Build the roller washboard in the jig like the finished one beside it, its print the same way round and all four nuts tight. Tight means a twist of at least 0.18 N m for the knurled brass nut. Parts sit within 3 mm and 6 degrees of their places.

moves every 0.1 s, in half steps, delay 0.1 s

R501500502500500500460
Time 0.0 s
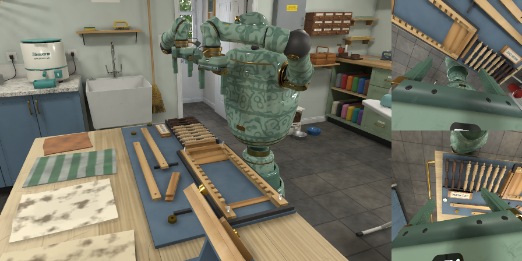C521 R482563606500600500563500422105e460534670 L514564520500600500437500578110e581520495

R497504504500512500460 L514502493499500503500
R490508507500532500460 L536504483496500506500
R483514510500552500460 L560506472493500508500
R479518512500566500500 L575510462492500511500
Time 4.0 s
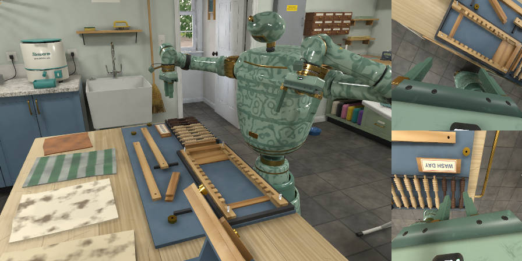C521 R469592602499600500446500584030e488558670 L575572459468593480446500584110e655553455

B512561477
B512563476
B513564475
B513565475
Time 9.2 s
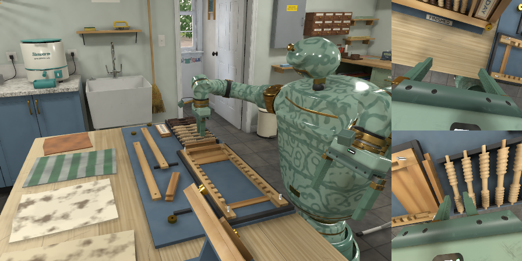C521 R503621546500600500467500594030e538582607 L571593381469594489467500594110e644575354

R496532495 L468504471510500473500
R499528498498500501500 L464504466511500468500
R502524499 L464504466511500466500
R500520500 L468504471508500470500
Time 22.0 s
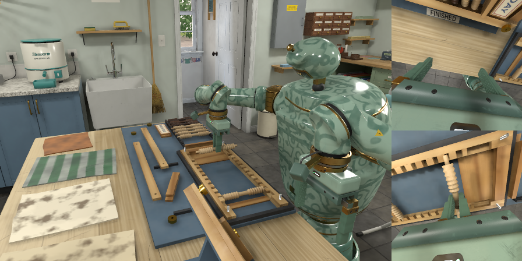C521 R521615488500600501467499594012e506579560 L561597371500600500467500594110e625569352

R534500398
R531500397
R531500397e504504390
R531500397e513504392
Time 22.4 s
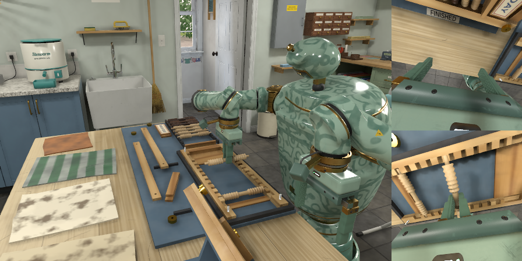C521 R528615466500600501467499594012e505579535 L561597371500600500467500594110e625569352

R529502402e519500400
R525510422e519504423
R516522446e516514448
R507534468e510524473
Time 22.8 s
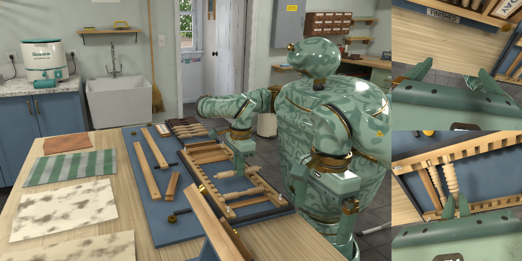C521 R533618451500600501467499594012e509580518 L561597371500600500467500594110e625568352

R502538486e504528489
R501524497
R501508502500500500500
R501500502
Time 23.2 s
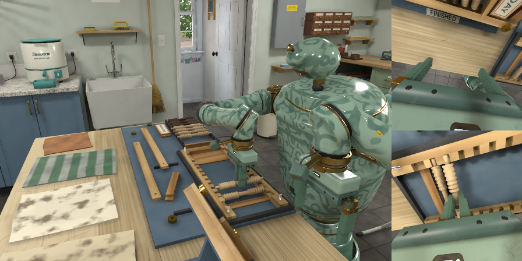C521 R533623450500600501467500594012e510584516 L561597371500600500467500594110e625569352

hold
hold
R500502500
R497506499
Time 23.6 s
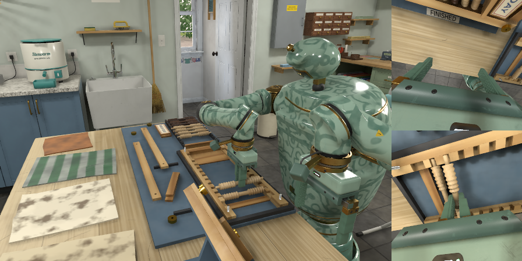C521 R533623450500600501467499594012e510584516 L561597371500600500467500594110e625569352

R497510499
R500514500
R501516502
R501516502
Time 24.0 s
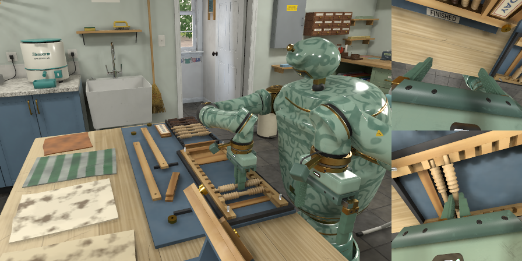C521 R533627450500600501467499594012e510586517 L561597371500600500467500594110e625569352

R503512501
R502508499
hold
R501500502
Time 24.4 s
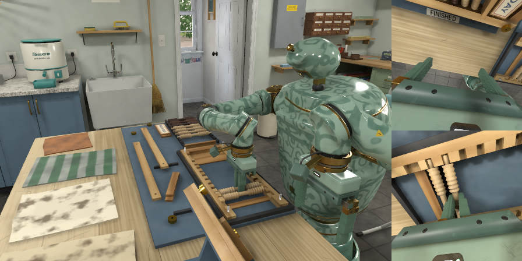C521 R533628450500600501467499594012e510588517 L561597371500600500467500594110e625569352

hold
hold
hold
hold
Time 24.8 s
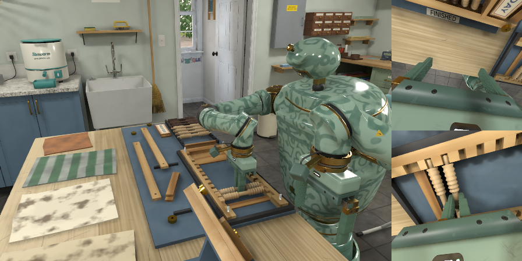C521 R533628450500600501467499594012e510588517 L561597371500600500467500594110e625569352

R500500500500500500510
R500500500500500500509
hold
hold
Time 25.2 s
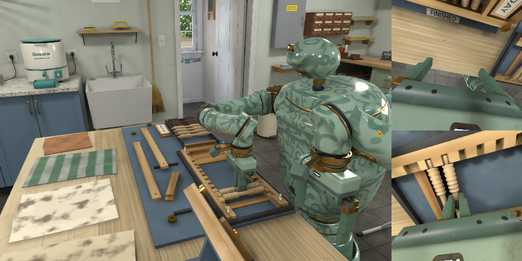C521 R533629450500600501467499594012e510588517 L561597371500600500467500594110e625569352

hold
hold
hold
hold
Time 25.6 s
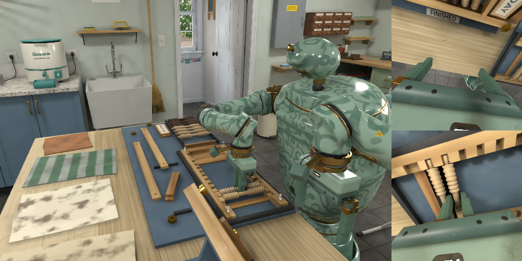C521 R533629450500600501467499594021e510588517 L561597371500600500467500594110e625569352

R501482502
R501450502
R495436522
R483446557
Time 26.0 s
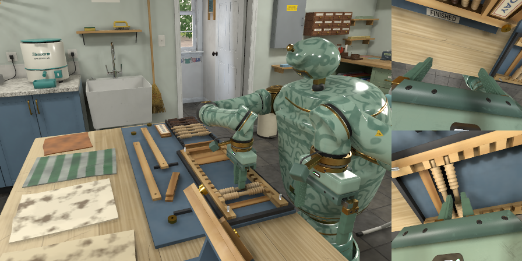C521 R532620451500600501467499594021e509582518 L561597371500600500467500594110e625569352

R472466586500500500510
R470486600e482500597
R468496606e489508607
R468500606
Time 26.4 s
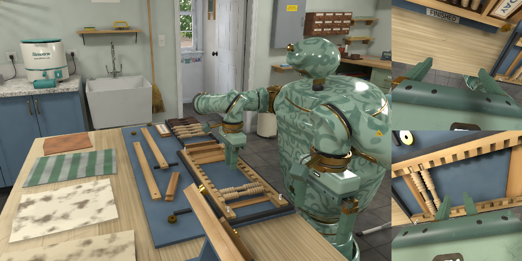C521 R525616475500600500467500594031e505580539 L561597371500600500467500594110e625569352

R469500608
R467500608
R467500608
R466500607
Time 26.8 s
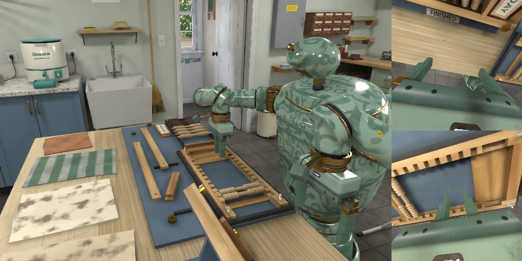C521 R517616498500600500467500594031e508580564 L561597371500600500467500594110e625568352

R466500607
R467500608
R467500608
R466500607
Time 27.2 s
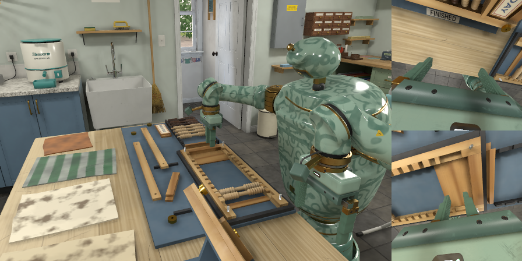C521 R509616521500600500467501594031e519578588 L561597371500600500467500594110e625568352

R466500607
R467500608
R467500608
R466500607
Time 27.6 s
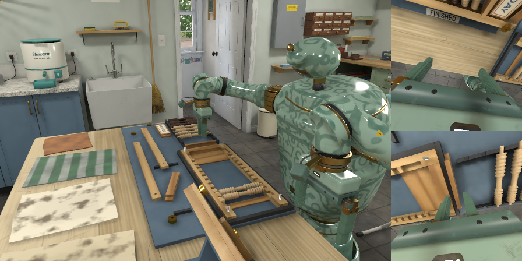C521 R503616541501600499467501594031e534577605 L561597371500600500467500594110e625568352

R466500607
R467500608503500501500
R467500608
R467500608
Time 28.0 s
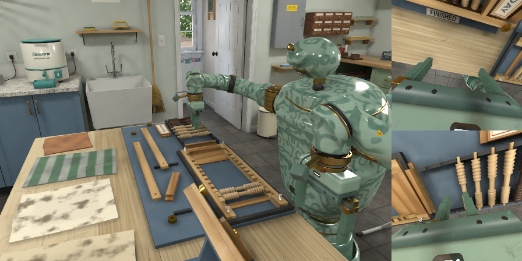C521 R494616567500600499467501594031e547577613 L561597371500600500467500594110e625568352

R466500607
R464500607
R465500605
R469500603
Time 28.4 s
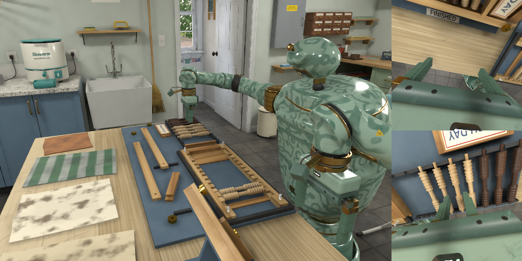C521 R487616590500600499467501594031e552577616 L561597371500600500467500594110e625568352

R476508584
R484520554
R490520527
R496510511
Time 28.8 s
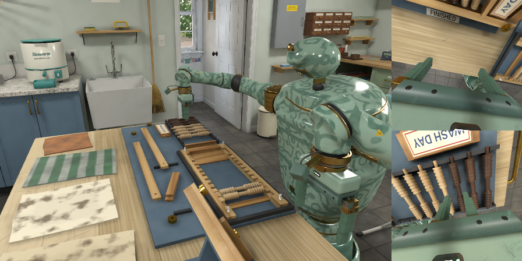C521 R483619600500600499467501594031e553577616 L561597371500600500467500594110e625568352

hold
hold
hold
hold
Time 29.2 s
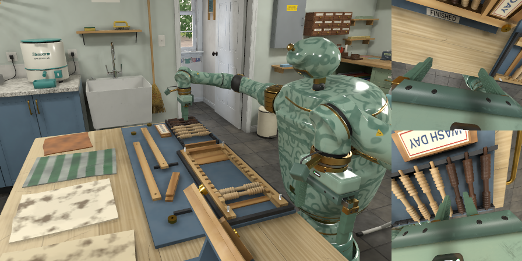C521 R483619600500600500467500594031e553577616 L561597371500600500467500594110e625568352

R500520500
R502538499
R502540499
R500532500
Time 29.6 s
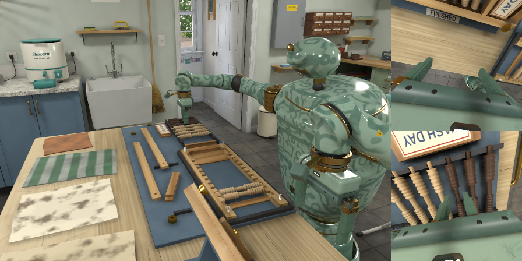C521 R483625600500600500467500594031e554578616 L561597371500600500467500594110e625568352

R500518500
hold
hold
R503498501500500500470
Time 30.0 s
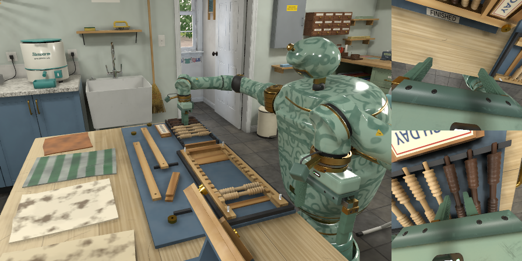C521 R483628600500600500467500594031e554578616 L561597371500600500467500594110e625568352

hold
R500500500
hold
R500494500
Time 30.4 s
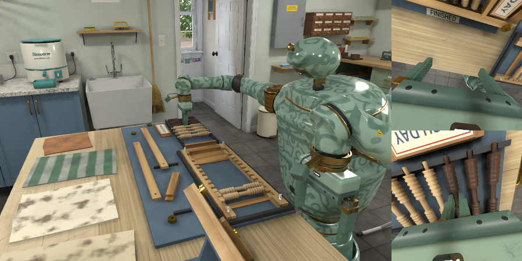C521 R483628600500600500467500594012e554578616 L561597371500600500467500594110e625568352

R502468499
R503440492
R513438461
R525454426
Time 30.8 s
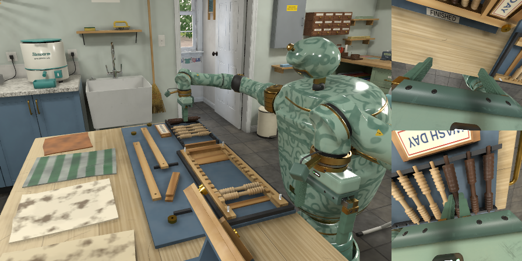C521 R484618597500600500467500594012e553577616 L561597371500600500467500594110e625568352

R531476406
R533492396
R534500393
R536500393
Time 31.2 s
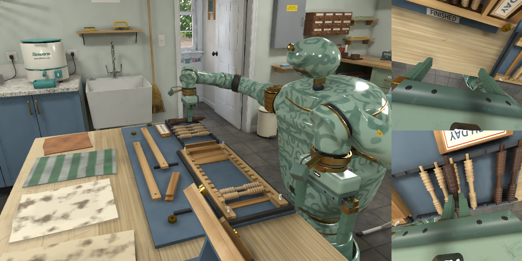C521 R492615575500600501467499594012e550577614 L561597371500600500467500594110e625568352

R537500390
R535502391e451498476
R536502393
R536498393
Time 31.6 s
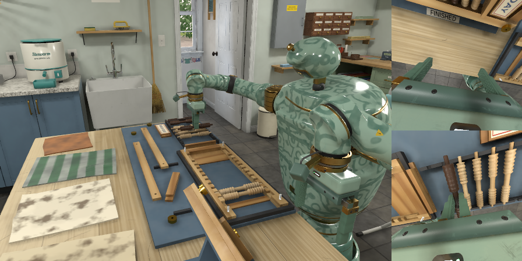C521 R499615552500600501467499594012e540577609 L561597371500600500467500594110e625568352

R536500393
R535500391
R535500391
R537500392
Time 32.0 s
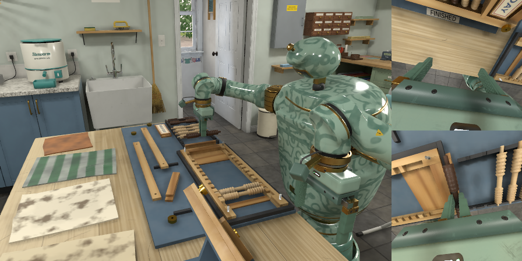C521 R507615529500600501467499594012e525578596 L561597371500600500467500594110e625568352

R536500393
R535500391
R537500390
R536502393
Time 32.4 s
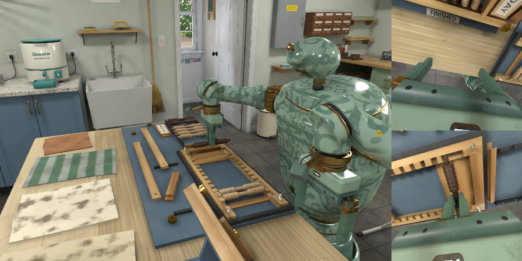C521 R515615505500600502467499594012e511579574 L561597371500600500467500594110e625568352

R536500393
R536500393
R535500391
R535500391
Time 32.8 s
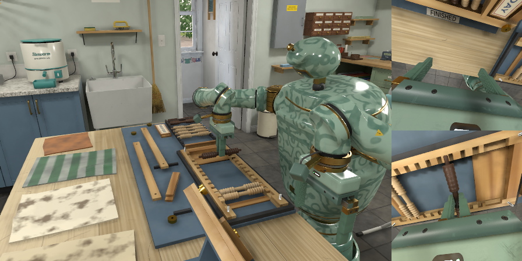C521 R522615482500600502467498594012e505580549 L561597371500600500467500594110e625568352

R536500393
R534502398
R528510418
R521520441
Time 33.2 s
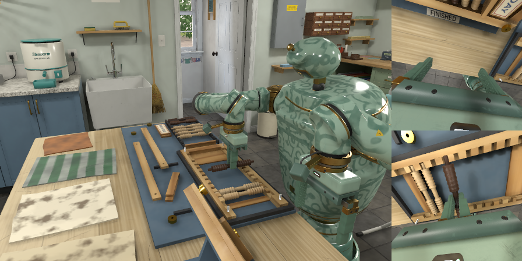C521 R530616461500600502467498594012e507579527 L561597371500600500467500594110e625568352

R512532465
R506538484
R503526496
R502508499
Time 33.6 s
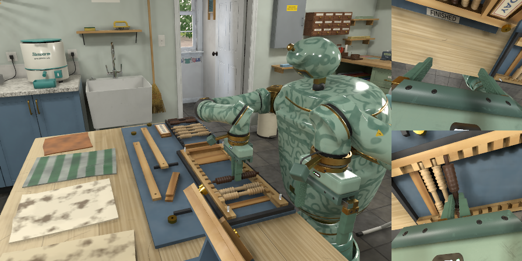C521 R531623456500600501467499594012e508583523 L561597371500600500467500594110e625568352

hold
hold
hold
R498504501
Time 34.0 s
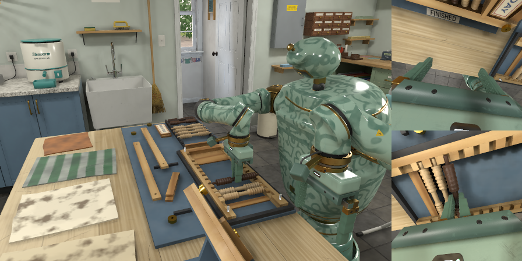C521 R531623456500600501467499594012e508583523 L561597371500600500467500594110e625568352

R496510500
R497512499
R499512498
R500514500498500501500
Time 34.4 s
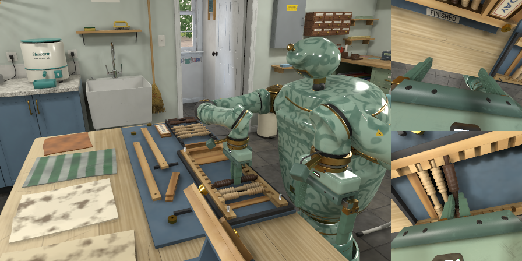C521 R530626456500600501467499594012e508585523 L561597371500600500467500594110e625568352

R503516501e501522502
R503514501
R500508500
R501504502
